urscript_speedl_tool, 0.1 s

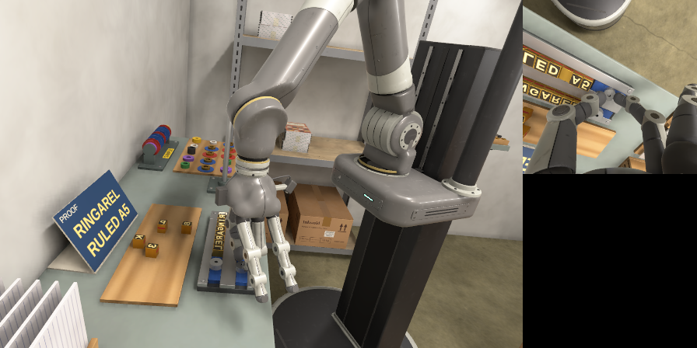R 17 407 533, 3 100 -6, 48 -7 -88, 12, tips 0 -18 176, 30 122 159, 0 16 178, -30 124 157. Base. Camera 463, 5 39 92, 99 -13 0

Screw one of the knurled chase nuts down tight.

speedl(in_tool([-0.004, -0.001, 0.005, 0.03, 0.08, -1.99]), a=5)
rq_move(235)
set_thumb([0.000, 0.000, 0.000])
set_index([0.000, 0.000, 0.000])
set_middle([0.000, 0.000, 0.000])
set_ring([0.000, 0.000, 0.000])
set_base([0.000, 0.000, 0.00])
